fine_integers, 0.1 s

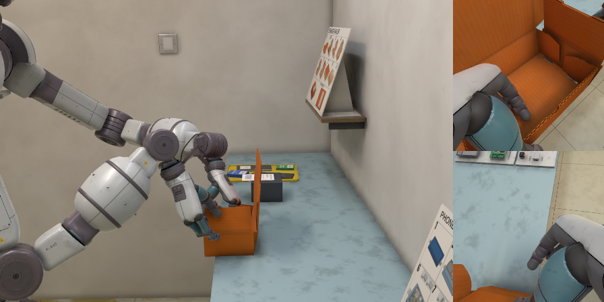R 648 -178 873, 59 40 -71, -17 -79 -58, 29, tips 23 24 153, 22 93 155, 9 54 93. L 659 10 791, -46 -17 -87, -79 53 31, 25, tips 22 -26 153, 23 -88 154, 9 -54 92. Base. Camera 504 -1457 1388, 14 96 -24, 99 -15 -3
64800,-17802,87280,-24439,4688,-7333,2929,2252,2388,15293,2175,9312,15453,886,5403,9290,65949,1035,79078,13186,-22798,-1148,2477,2205,-2620,15301,2291,-8841,15406,889,-5432,9189,0,0,0

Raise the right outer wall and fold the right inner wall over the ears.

65496,-14461,86384,-24055,4595,-6383,3061,2195,2240,15276,2170,9293,15453,886,5405,9301,65477,1205,78006,13094,-22628,-1479,2511,2130,-2744,15285,2205,-9124,15486,890,-5435,9159,13,17,2
